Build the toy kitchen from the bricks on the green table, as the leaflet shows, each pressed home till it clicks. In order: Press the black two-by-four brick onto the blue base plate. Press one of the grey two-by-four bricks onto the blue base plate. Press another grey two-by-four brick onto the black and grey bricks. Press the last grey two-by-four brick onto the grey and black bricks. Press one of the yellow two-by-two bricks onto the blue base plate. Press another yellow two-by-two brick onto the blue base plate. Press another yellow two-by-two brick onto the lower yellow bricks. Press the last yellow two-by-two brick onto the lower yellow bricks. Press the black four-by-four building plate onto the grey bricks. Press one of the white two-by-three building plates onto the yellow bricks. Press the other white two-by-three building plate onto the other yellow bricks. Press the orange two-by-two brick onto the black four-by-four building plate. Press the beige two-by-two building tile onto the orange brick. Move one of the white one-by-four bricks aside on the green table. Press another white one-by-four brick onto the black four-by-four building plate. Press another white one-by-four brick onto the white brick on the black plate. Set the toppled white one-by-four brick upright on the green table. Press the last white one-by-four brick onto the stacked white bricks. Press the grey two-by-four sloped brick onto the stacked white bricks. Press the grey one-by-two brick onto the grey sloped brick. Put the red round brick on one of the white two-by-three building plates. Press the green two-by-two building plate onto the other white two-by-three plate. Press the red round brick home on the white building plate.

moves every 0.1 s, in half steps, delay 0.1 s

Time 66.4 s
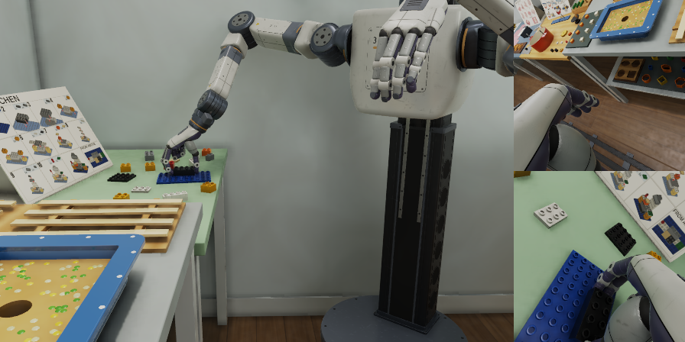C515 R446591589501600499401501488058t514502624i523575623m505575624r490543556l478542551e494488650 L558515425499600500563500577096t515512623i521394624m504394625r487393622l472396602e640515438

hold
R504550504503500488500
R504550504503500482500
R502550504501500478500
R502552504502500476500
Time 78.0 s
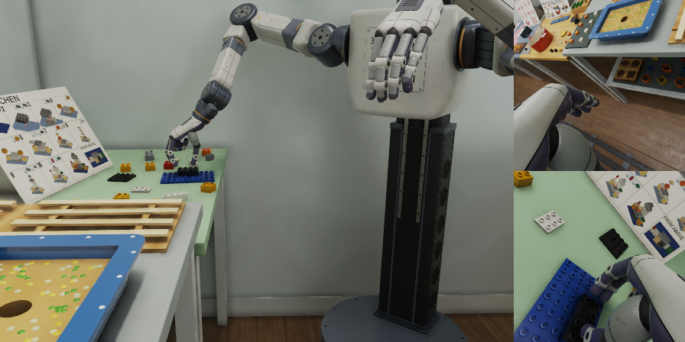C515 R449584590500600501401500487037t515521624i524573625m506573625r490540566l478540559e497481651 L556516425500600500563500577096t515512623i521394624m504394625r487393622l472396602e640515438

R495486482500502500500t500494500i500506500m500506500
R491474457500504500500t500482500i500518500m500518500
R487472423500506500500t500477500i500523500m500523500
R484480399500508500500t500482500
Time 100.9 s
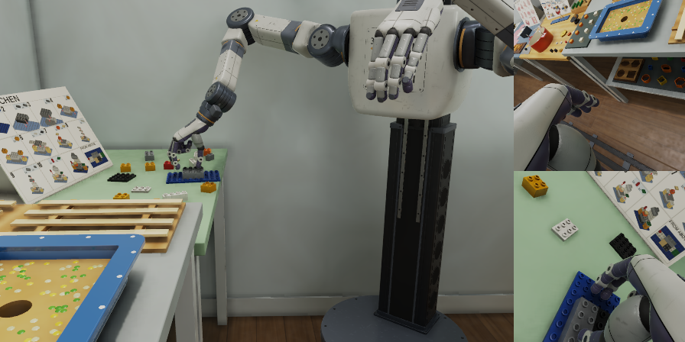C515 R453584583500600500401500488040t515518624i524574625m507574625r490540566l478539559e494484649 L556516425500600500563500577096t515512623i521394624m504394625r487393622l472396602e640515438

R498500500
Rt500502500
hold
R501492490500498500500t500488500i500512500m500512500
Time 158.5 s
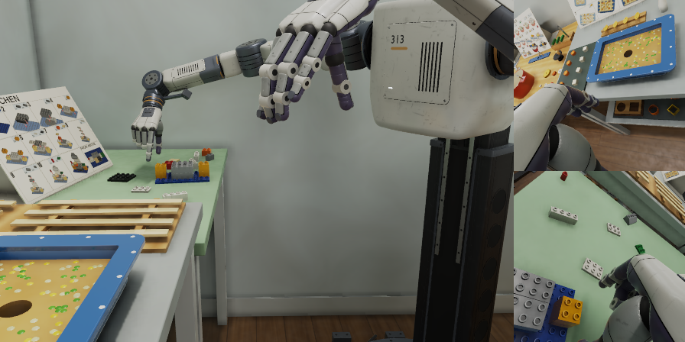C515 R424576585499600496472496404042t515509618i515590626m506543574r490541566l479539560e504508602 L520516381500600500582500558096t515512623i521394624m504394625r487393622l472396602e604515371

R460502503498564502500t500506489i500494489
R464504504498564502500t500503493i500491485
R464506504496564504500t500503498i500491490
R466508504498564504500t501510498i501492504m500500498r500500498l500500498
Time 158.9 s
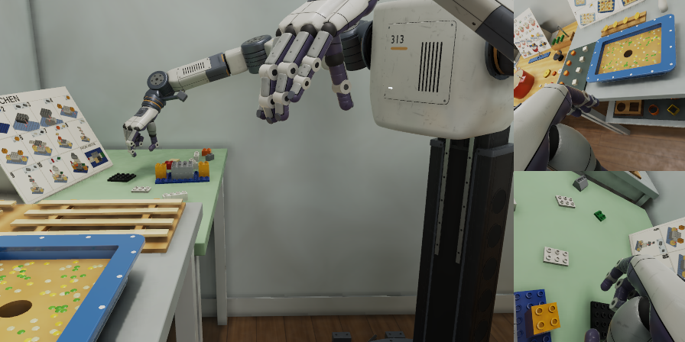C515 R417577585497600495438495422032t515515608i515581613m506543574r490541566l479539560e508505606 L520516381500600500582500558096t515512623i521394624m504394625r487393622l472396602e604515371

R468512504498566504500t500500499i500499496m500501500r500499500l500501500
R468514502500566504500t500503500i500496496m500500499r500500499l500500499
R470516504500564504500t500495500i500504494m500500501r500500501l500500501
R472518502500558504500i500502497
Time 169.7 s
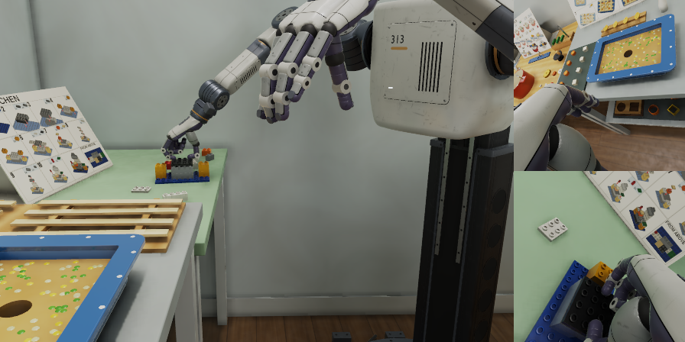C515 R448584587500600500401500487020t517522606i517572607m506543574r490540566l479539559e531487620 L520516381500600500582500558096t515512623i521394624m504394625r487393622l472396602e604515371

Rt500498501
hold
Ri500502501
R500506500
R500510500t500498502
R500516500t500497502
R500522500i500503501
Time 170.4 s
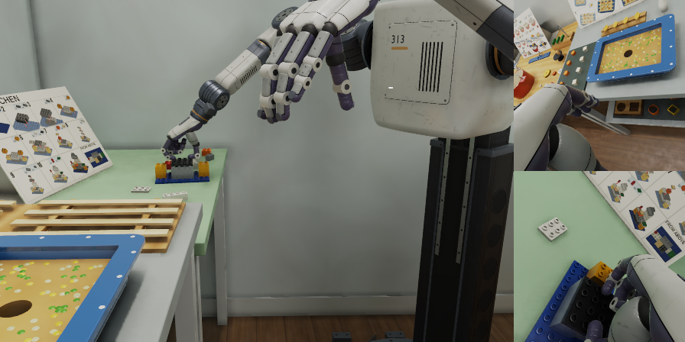C515 R448584587500600500401500487021t517522606i517572607m506543574r490540566l479539559e531487620 L520516381500600500582500558096t515512623i521394624m504394625r487393622l472396602e604515371

R500528500
R500532500i499503502
R500538500
R500540500501500492500t500497503i499504503
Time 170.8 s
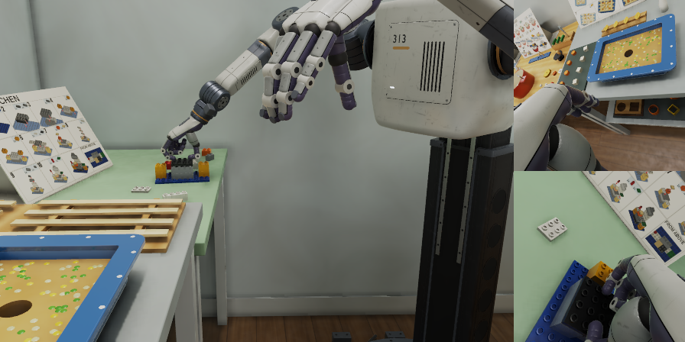C515 R448584587499600500401499488021t516522605i517572606m506543574r490540566l479539559e530487620 L521516381500600500582500558096t515512623i521394624m504394625r487393622l472396602e604515371

R500542500501500488500t500497503
R500544500500498494500
R502544500500498502500i499505505
R502546500t500497504
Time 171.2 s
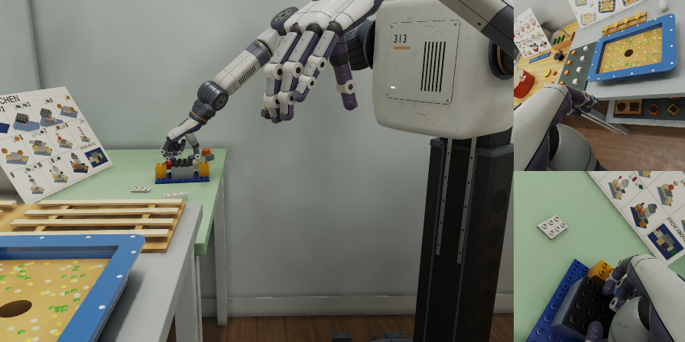C515 R447584587501600501401501488021t516521605i517571605m506543574r490540566l479539559e530488619 L521516380500600500582500558096t515512623i521394624m504394625r487393622l472396602e604515371

Ri498506505
Ri499506505
hold
Rt501496505
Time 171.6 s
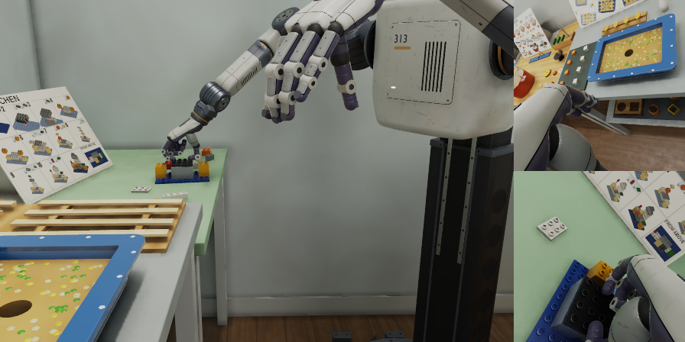C515 R448584587499600501401499488021t516521605i517572606m506543574r490540566l479539559e530488619 L521516380499600500582500558096t515512623i521394624m504394625r487393622l472396602e604515371

Ri499507506
hold
R500546500501498492500i498507506
R500548500501498482500t501496505i498508506
R498548500501498478500t501495505
Ri498509506
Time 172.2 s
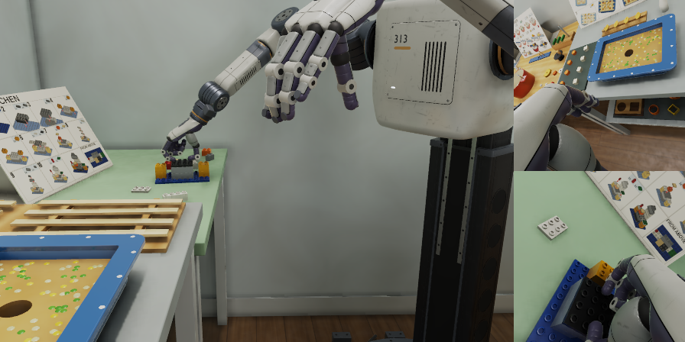C515 R447584587505600501401505488021t516521607i517570606m506543574r490540566l479539559e528487618 L521516380500600500582500558096t515512623i521394624m504394625r487393622l472396602e604515371

R504550500500498496500t501496504i498510506
R506550500498498508500i498512507
R506550500497498510500
Rt501497504i498512506
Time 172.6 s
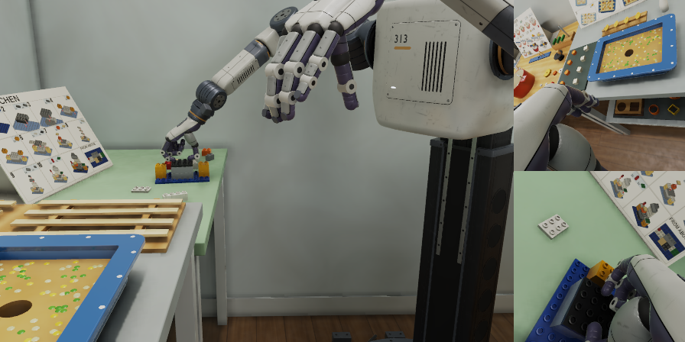C515 R447584587500600501401500488021t516521606i517571608m506543574r490540566l479539559e529487619 L522516380499600500582500558096t515512623i521394624m504394625r487393622l472396602e604515371

Ri498512505
Rt501495505
Rt502495505i498512504
R492510503500500498500t502492505i498514504
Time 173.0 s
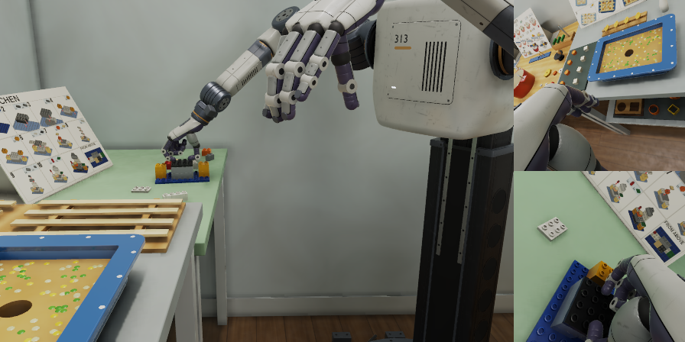C515 R448584586498600501401498488021t516522606i517572608m506543574r490540566l479539559e530487619 L522516380499600500582500558096t515512623i521394624m504394625r487393622l472396602e604515371

R496508502498498496500t502491505i498515504
R498508502t501491504
R508502501t499502499i500500499
R508488501500502500500t500508497i502486496m500500497r500500498l500500498
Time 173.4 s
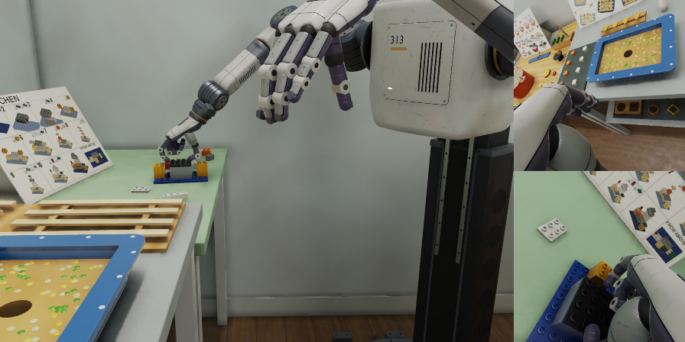C515 R448584586500600500401500487032t517517609i515585612m506543574r490540566l479539559e530486619 L520516381500600500582500558096t515512623i521394624m504394625r487393622l472396602e604515371

R498468496500508500500t500515494i503480494r500500497l500500497
R489452489500518500500t501520492i503478492m500500497r500500497
R478458471500538500500t499494501i500502500m500500502r500500502l500500502
R469472456502554500500r500500502l500500502
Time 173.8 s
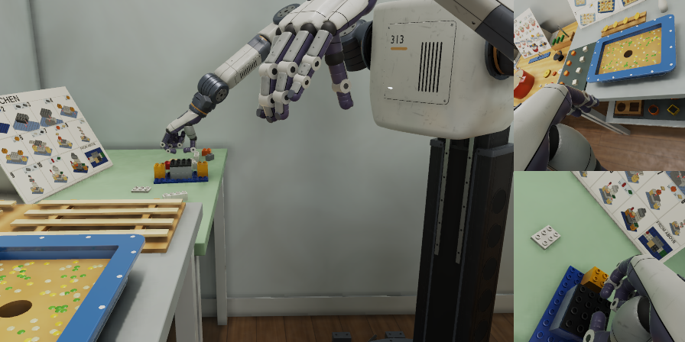C515 R446576584501600500400501500006t517533603i518564605m506543572r490540564l479539557e532485620 L520515381500600500582500558096t515512623i521394624m504394625r487393622l472396602e604515371

R461490449502562500500i498511503r500500502
R461498451502566500500r500500501l500500501
R465506456502566500500t500498500
R469508458502566500500
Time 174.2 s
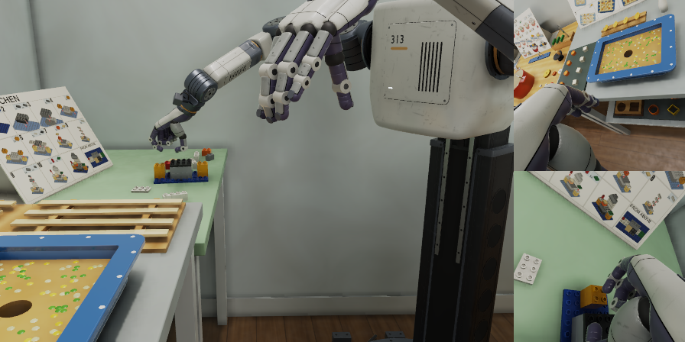C515 R438575574501600500412500548025t516519607i516575608m506544574r490540566l478539560e520495615 L520516381500600500582500558096t515512623i521394624m504394625r487393622l472396602e604515371

R471512458500566500500
R471514458500566500500
R470518460500566500500
R470520462502564500500
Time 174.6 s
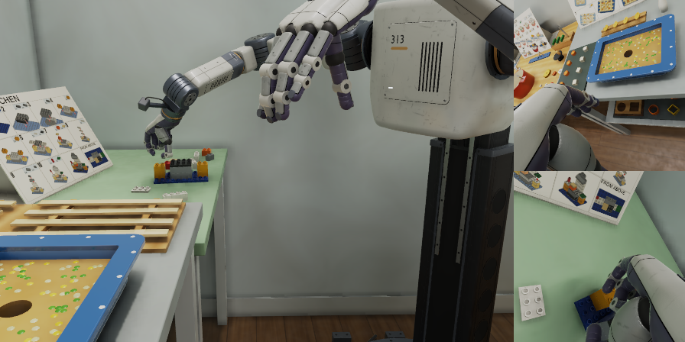C515 R433577567501600500438501579025t516519606i516575608m506544574r490540566l478539560e506507604 L520516381500600500582500558096t515512623i521394624m504394625r487393622l472396602e604515371

R470524460502566500500
R470530460500566500500e439546412
R472540460500564500500e446542408
R474546464500562500500
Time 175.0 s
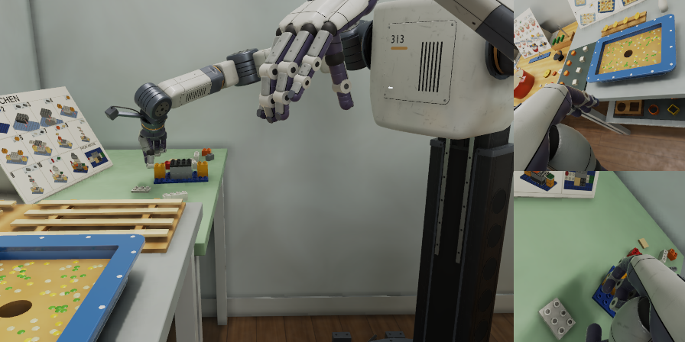C515 R427583559500600499479501598025t516519606i516575608m506544574r490540566l478539560e494517587 L520516381500600500582500558096t515512623i521394624m504394625r487393622l472396602e604514371

R484554475502550500500
R489552485502536500500
R496536496500520500500
hold
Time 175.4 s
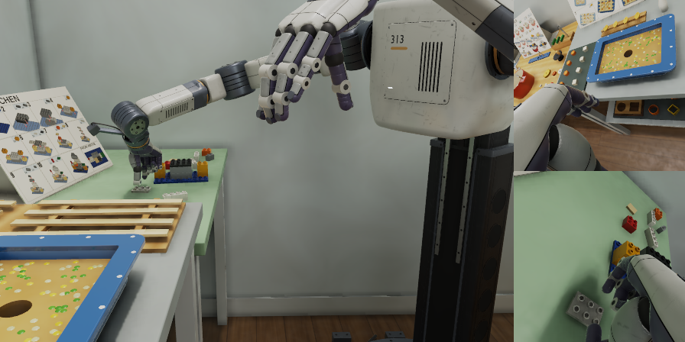C515 R425592555501600500507500600025t516519606i516575608m506544574r490540566l478539560e489524574 L520516381500600500582500558096t515512623i521394624m504394625r487393622l472396602e604515371

hold
hold
hold
R500508500t500498500i500501500
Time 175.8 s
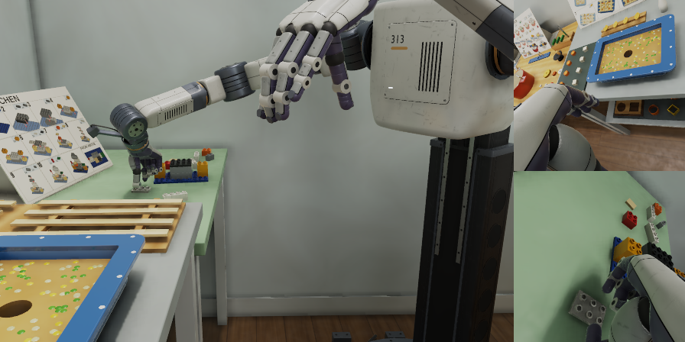C515 R425593555500600500507500600025t516519606i516575608m506544574r490540566l478539560e490524574 L520516381500600500582500558096t515512623i521394624m504394625r487393622l472396602e604515371

R500516500
R500522500t500499500i500501500
R500524500
R500516500
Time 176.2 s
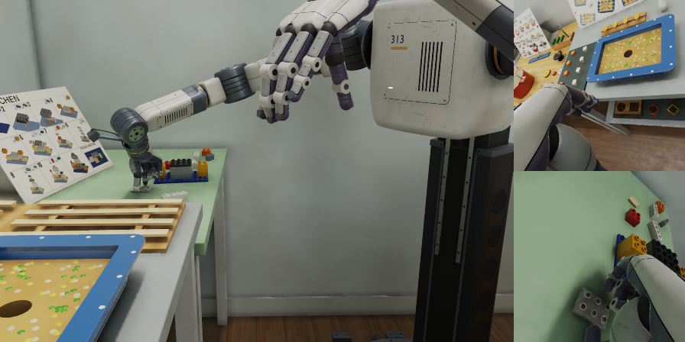C515 R425597555500600500507500600027t516517607i516576608m506544574r490540566l478539560e490525573 L520516381500600500582500558096t515512623i521394624m504394625r487393622l472396602e604515371

R500508500
hold
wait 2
Rt500505500i500495500
hold
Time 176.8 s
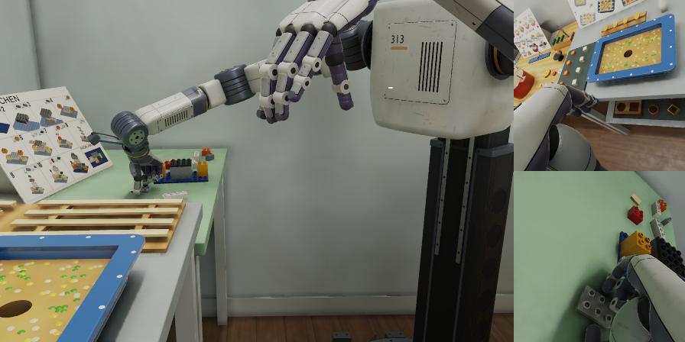C515 R425597555500600500507500600026t516518607i516575608m506544574r490540566l478539560e490526573 L520516381500600500582500558096t515512623i521394624m504394625r487393622l472396602e604515371

Ri501495500
Ri501495500
Rt501501500i501495500
Rt500498500i500495500
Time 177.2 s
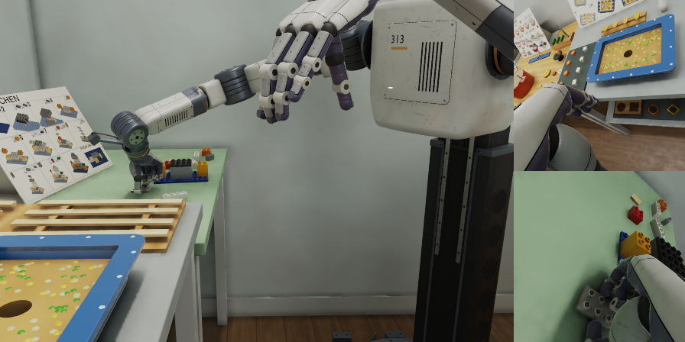C515 R425597555500600500507500600018t517523607i517568608m506544574r490540566l478539560e490526573 L520516381500600500582500558096t515512623i521394624m504394625r487393622l472396602e604515371

Rt500496500i501495500
Ri500495500
Ri501495500
R500502500i501495500
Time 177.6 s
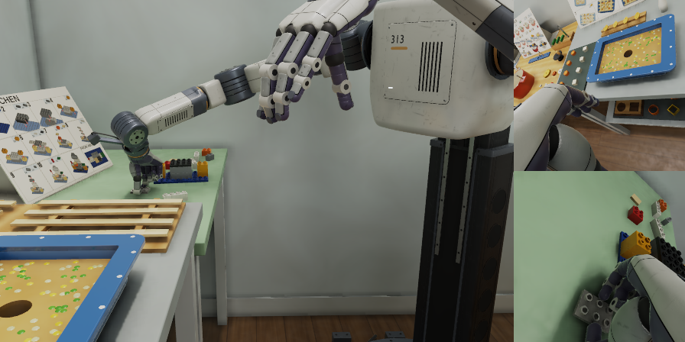C515 R425597555500600500507500600019t516519607i518562608m506544574r490540566l478539560e490526573 L520516381500600500582500558096t515512623i521394624m504394625r487393622l472396602e604515371

Rt500501500i500499500
Rt500504499i500498498m500500499r500500499l501500499
R500504500500498500500t500505499i500497498m500500497r500500497l501500497
hold
R500502502i501494497m500500497r500500497l500500497
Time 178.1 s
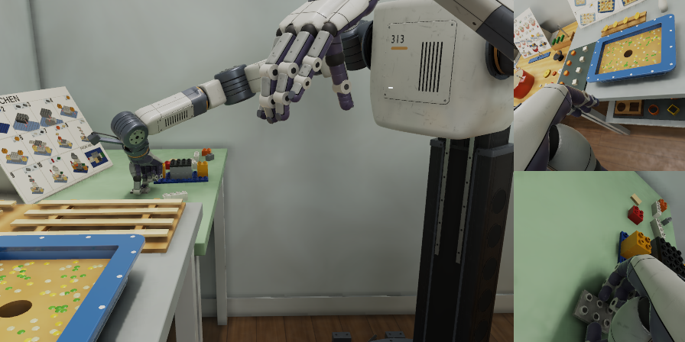C515 R425597555500600499506501600018t517521607i518563608m506544572r490540564l479539558e490526573 L520516381500600500582500558096t515512623i521394624m504394625r487393622l472396602e604515371

Rt500503499m500500497r500500497l500500498
Rm500500497l501501498
Rm500500497r500500497l501501498
hold
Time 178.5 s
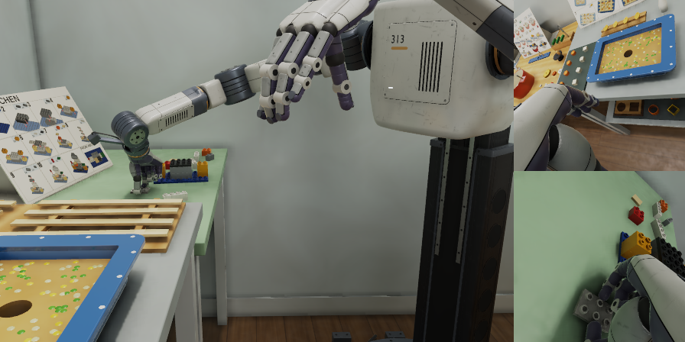C515 R425597555500600499506501600017t517521607i518563608m506544568r490540561l479540555e490526573 L520516381500600500582500558096t515512623i521394624m504394625r487393622l472396602e604515371

Rm500500497r500501497l500500498
hold
Rm500500497r500501498l500501498
hold
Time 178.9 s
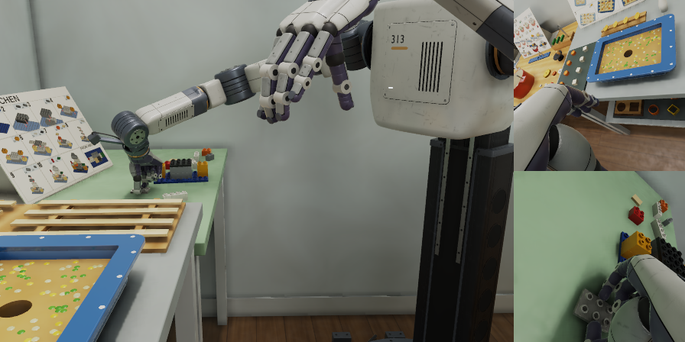C515 R425597555500600499506501600017t517521607i518564608m506544564r490541558l479541552e490526573 L520516381500600500582500558096t515512623i521394624m504394625r487393622l472396602e604515371

hold
R500496502t499503498m500501499r499501499l500501499
R500488502
R500482502
R500478500r500501499
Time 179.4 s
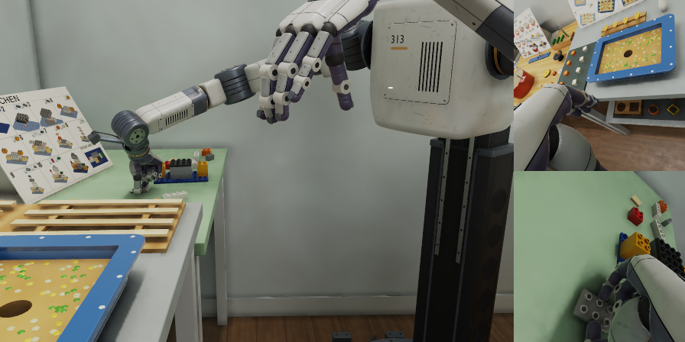C515 R425596555500600499506501600018t517522607i518563608m506545563r490542557l478542551e490525574 L520516381500600500582500558096t515512623i521394624m504394625r487393622l472396602e604515371

R502470502
R508462504500498502500
R521454517500496502500
R538450532500494504500
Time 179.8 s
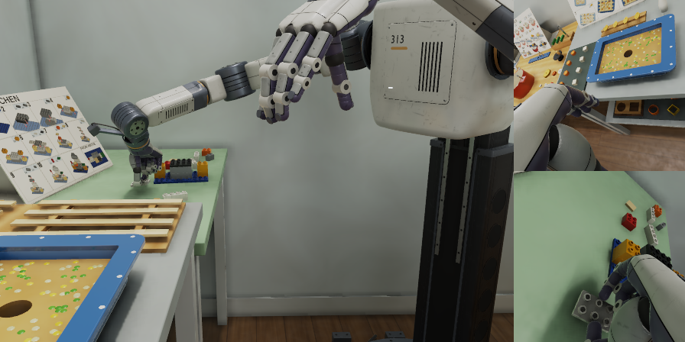C515 R426589556499600500505500600018t517522607i518563608m506545563r490542556l478542551e491522578 L520516381500600500582500558096t515512623i521394624m504394625r487393622l472396602e604515371

R557450552500494506500
R570456563500492506500
R578468569500490506500
R582478571500488506500
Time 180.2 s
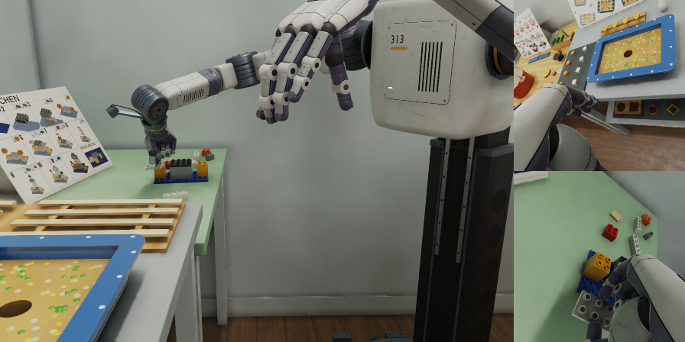C515 R437580566495600499500501600018t517522607i518564608m506545563r490542556l478542551e501513597 L520516381500600500582500558096t515512623i521394624m504394625r487393622l472396602e604515371

R584486573500488506500
R586494574500488506500
R582504571500490506500
R572514563498492504500
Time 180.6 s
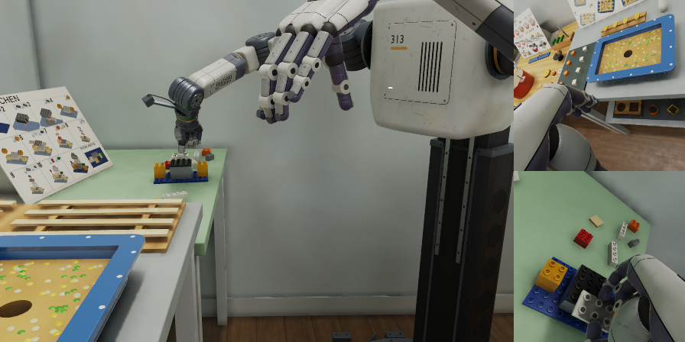C515 R454578581490600499491500600018t517522607i518564608m506545563r490542556l478542551e516498612 L520516381500600500582500558096t515512623i521394624m504394625r487393622l472396602e604515371

R551526545498494502500
R530532526
R511524511500498500500e506502504
hold
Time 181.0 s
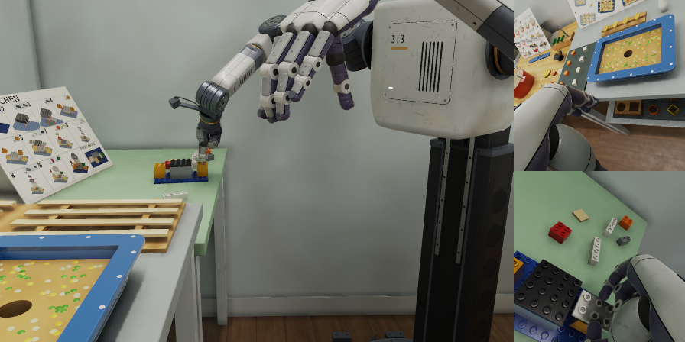C515 R463583589488599498488501599018t517522607i518564608m506545563r490542556l478542551e521492615 L520516381500600500582500558096t515512623i521394624m504394625r487393622l472396602e604515371

hold
hold
hold
R496506502500502502500
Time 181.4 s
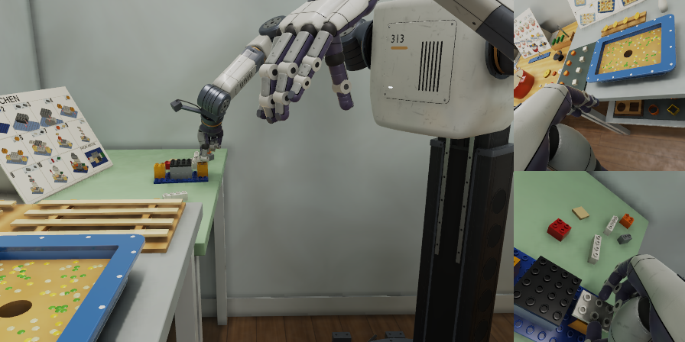C515 R463583589488599498488501599018t517522607i518564608m506545563r490542556l478542551e521493615 L520516381500600500582500558096t515512623i521394624m504394625r487393622l472396602e604515371

R492510501498504504500
R494512502
R498510500
R500506500
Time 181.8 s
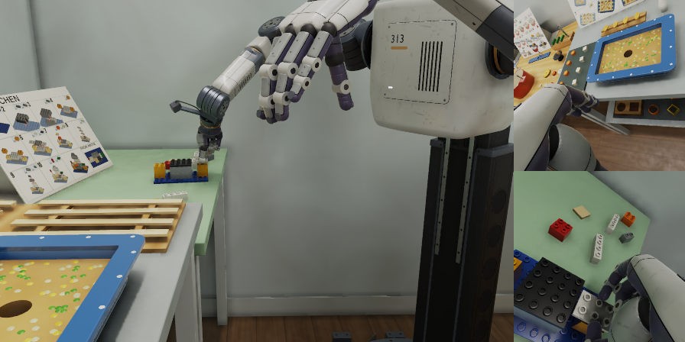C515 R462585589487599497489502599018t517522607i518564608m506545563r490542556l478542551e520494615 L520516381500600500582500558096t515512623i521394624m504394625r487393622l472396602e604515371

hold
hold
R500500500
R500496500
hold
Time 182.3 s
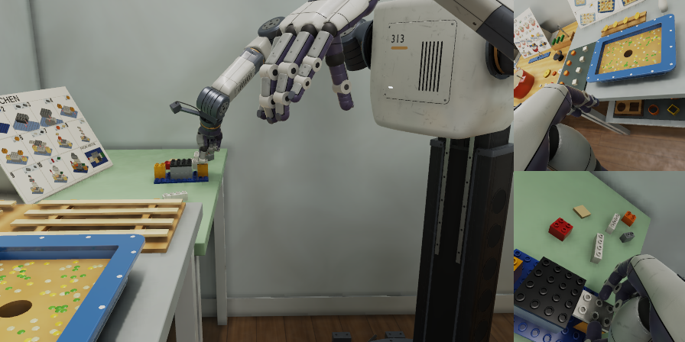C515 R462585589487599497489502599018t517522607i518564608m506545563r490542556l478542551e520494615 L520516381500600500582500558096t515512623i521394624m504394625r487393622l472396602e604515371

hold
R500502500
R500506502
hold
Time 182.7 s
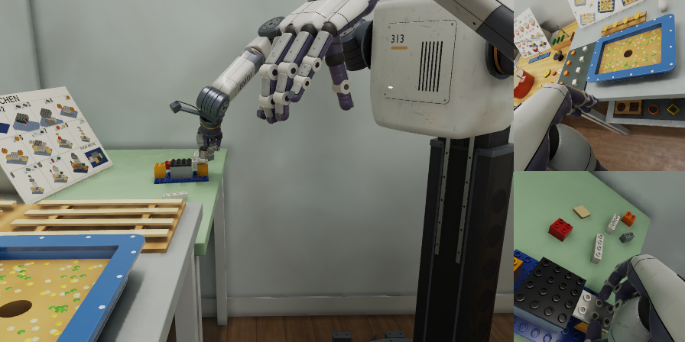C515 R462585590487599497489502599018t517522607i518564608m506545563r490542556l478542551e520494615 L520516381500600500582500558096t515512623i521394624m504394625r487393622l472396602e604515371

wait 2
R500500500
R500498500
R500496500
hold
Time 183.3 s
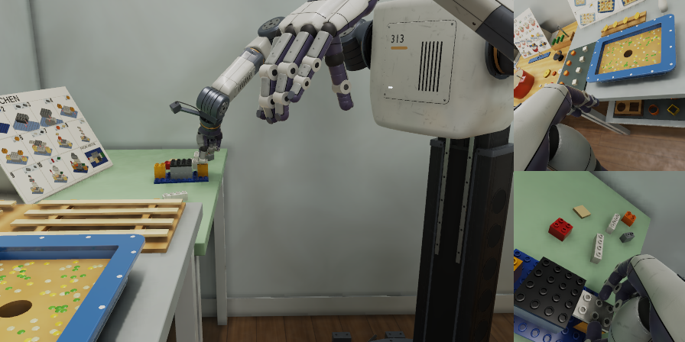C515 R462585590487599497489502599018t517522607i518564608m506545563r490542556l478542551e521494615 L520516381500600500582500558096t515512623i521394624m504394625r487393622l472396602e604515371

R500502500
R500506500
hold
R500504500
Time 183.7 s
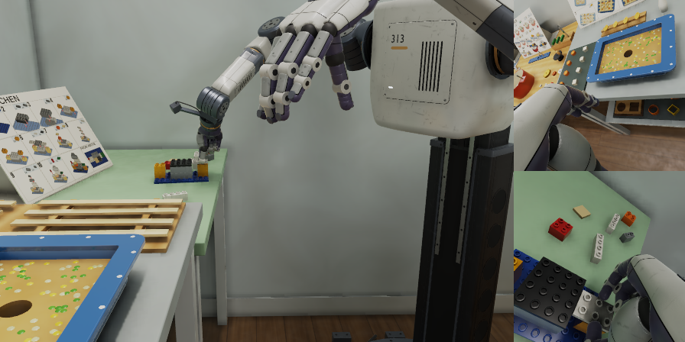C515 R462585590487599497489502599018t517522607i518564608m506545563r490542556l478542551e520494615 L520516381500600500582500558096t515512623i521394624m504394625r487393622l472396602e604515371

hold
hold
R500500500
R500498500
R500496500
R500494500
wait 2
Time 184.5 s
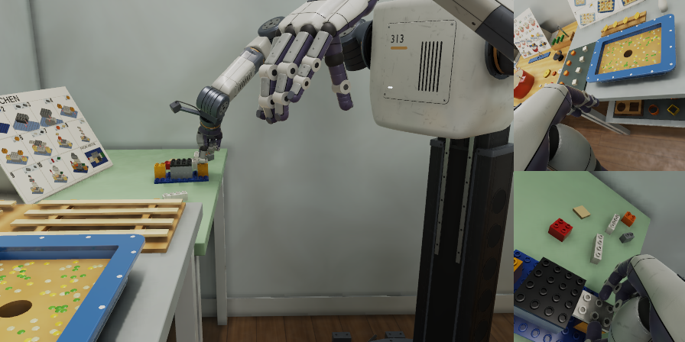C515 R462584590487599497489502599018t517522607i518564608m506545563r490542556l478542551e521493615 L520516381500600500582500558096t515512623i521394624m504394625r487393622l472396602e604515371

hold
R500498502498500502500
R502498502
R502502502
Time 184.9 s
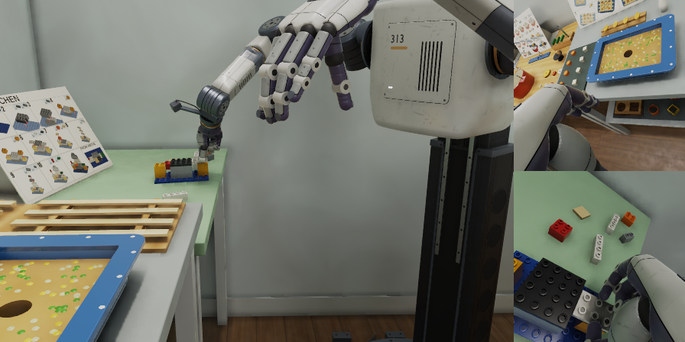C515 R462584590486599496489503599018t516522607i518564608m506545563r490542556l478542551e521493615 L520516381500600500582500558096t515512623i521394624m504394625r487393622l472396602e604515371

R502506500
hold
hold
hold
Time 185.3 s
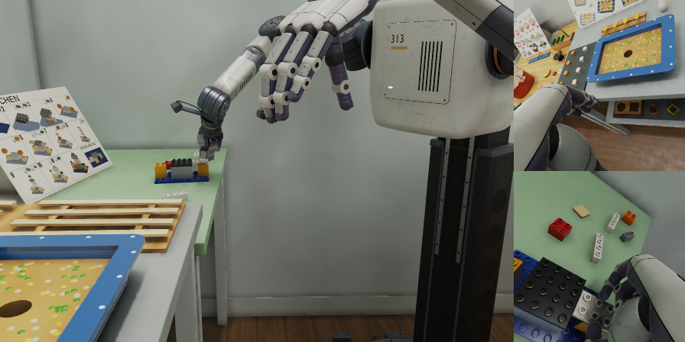C515 R462585590486599496489503599018t516522607i518564608m506545563r490542556l478542551e521493615 L520516381500600500582500558096t515512623i521394624m504394625r487393622l472396602e604515371

R500498500
hold
R498496500
R500494500
R500496500
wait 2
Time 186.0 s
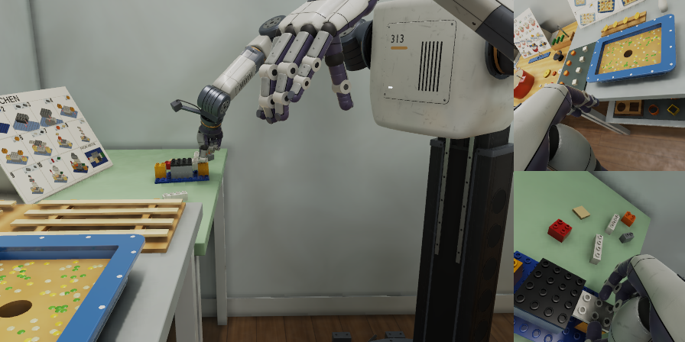C515 R462584590486599496489503599018t516522607i518564608m506545563r490542556l478542551e521493615 L520516381500600500582500558096t515512623i521394624m504394625r487393622l472396602e604515371

R500500502500502502500
R502500502
R502502502500500502500
R502504502
R500504500
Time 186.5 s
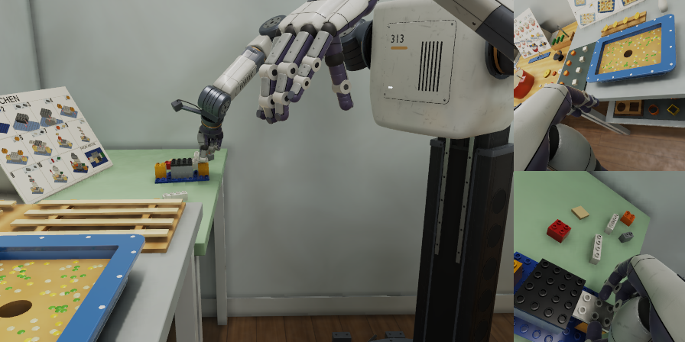C515 R462585590485599496490503599018t516522607i518564608m506545563r490542556l478542551e521493616 L520516381500600500582500558096t515512623i521394624m504394625r487393622l472396602e604515371

R500502500
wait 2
R500498500
R500496500
hold
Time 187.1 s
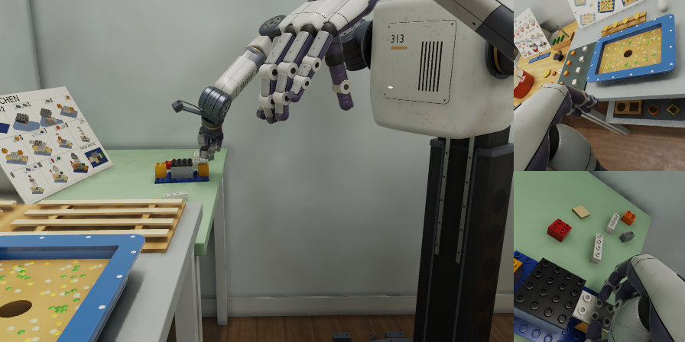C515 R462585590485599496490503599018t516522607i518564608m506545563r490542556l478542551e521493615 L520516381500600500582500558096t515512623i521394624m504394625r487393622l472396602e604515371

R500496500
hold
hold
hold
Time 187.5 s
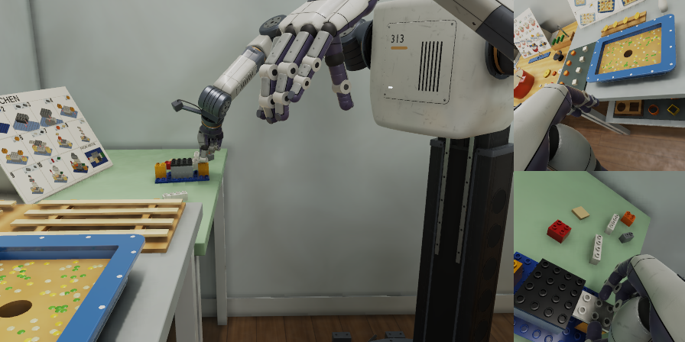C515 R462584590485599496490503599018t516522607i518564608m506545563r490542556l478542551e522492616 L520516381500600500582500558096t515512623i521394624m504394625r487393622l472396602e604515371

hold
R502500502500502502500
R502502502t498503498r500501500
R500504502
R500504500
hold
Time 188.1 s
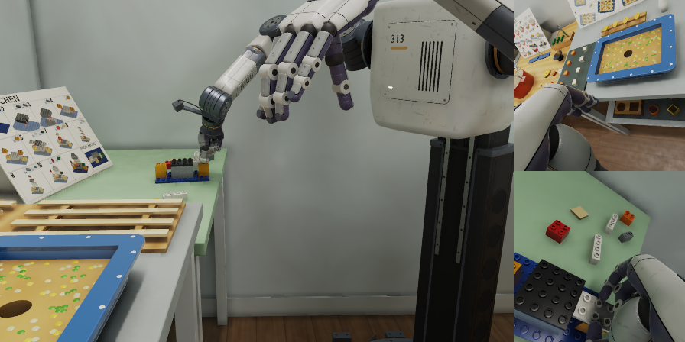C515 R462585590484599496491503600018t516522607i518564608m506545563r490543556l478542551e521492616 L520516381500600500582500558096t515512623i521394624m504394625r487393622l472396602e604515371

hold
R500502500t500505497i502491496
R500506500t500509496i502487494
R500512500t500510495i503486493
R500516500t500510495
R500518502
